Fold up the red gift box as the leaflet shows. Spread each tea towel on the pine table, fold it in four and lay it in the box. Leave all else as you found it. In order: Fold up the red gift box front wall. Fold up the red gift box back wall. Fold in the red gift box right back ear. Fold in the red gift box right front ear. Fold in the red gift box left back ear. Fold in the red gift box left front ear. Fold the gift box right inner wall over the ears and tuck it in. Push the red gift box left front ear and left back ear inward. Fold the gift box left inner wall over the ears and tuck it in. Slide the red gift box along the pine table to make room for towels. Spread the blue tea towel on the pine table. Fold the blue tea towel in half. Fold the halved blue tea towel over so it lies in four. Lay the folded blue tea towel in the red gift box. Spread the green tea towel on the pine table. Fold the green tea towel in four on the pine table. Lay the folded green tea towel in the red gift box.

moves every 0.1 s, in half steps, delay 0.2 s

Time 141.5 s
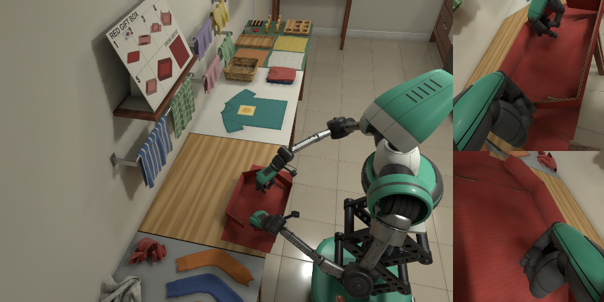C543 R528820519492600496410491458000t521544580i518542622m506543575r490540566l478539560e624775578 L521809463496600507542508410000t521456580i517453624m506457575r490460566l478461560e596787390

Ri499504502 L509498539
L513500540
Ri499503501 L517502538
Ri499503501 L517502533
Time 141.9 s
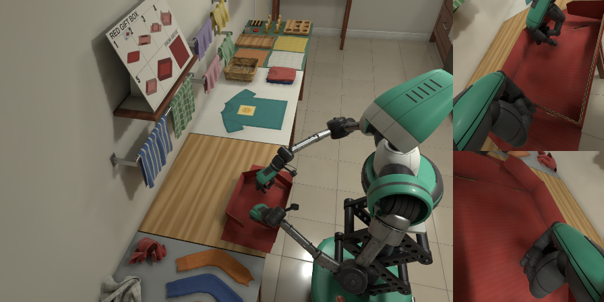C543 R527820519492600496410491458000t521544580i518542622m506543575r490540566l478539560e624775578 L523809472496600507542508410000t521456580i517453624m506457575r490460566l478461560e594789394

Ri499502501 L518502525
L516502519
Ri499501501 L512502513
L506500508e506508508
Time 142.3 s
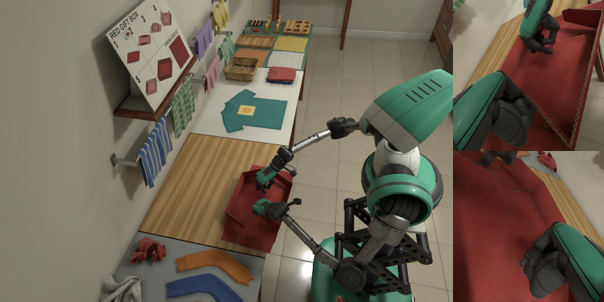C543 R527820519492600496410491458000t521544580i518541621m506543575r490540566l478539560e624775578 L527810477496600507542508410000t521456580i517453624m506457575r490460566l478461560e594790397

L503500503
hold
Ri499503501
hold
